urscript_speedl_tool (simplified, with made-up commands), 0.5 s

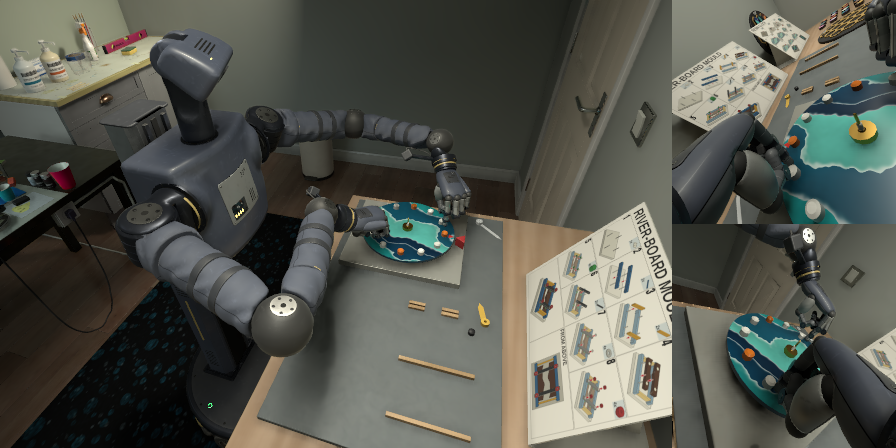R 69 671 755, 23 95 20, 86 -30 42, 0, tips 21 44 80, 17 47 124, 6 44 74, -10 40 66, -22 39 60. L 264 672 800, -2 95 -30, -19 29 94, 0, tips 21 -44 80, 17 -49 125, 6 -44 74, -10 -40 66, -22 -39 60. Base. Camera 742, -3 64 77, 100 5 0

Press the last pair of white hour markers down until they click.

right: speedl(in_tool([-0.004, 0.001, -0.014, 0.00, 0.00, 0.00]), a=5)
right: rq_move(255)
right: set_thumb([0.000, 0.000, 0.000])
right: set_index([0.000, 0.000, 0.000])
right: set_middle([0.000, 0.000, 0.000])
right: set_ring([0.000, 0.000, 0.000])
right: set_little([0.000, 0.000, 0.000])
left: speedl(in_tool([0.004, -0.008, -0.011, 0.00, 0.00, 0.00]), a=5)
left: rq_move(255)
left: set_thumb([0.000, 0.000, 0.000])
left: set_index([0.001, 0.003, 0.000])
left: set_middle([0.000, 0.000, 0.000])
left: set_ring([0.000, 0.000, 0.000])
left: set_little([0.000, 0.000, 0.000])
set_base([0.000, 0.000, 0.000])
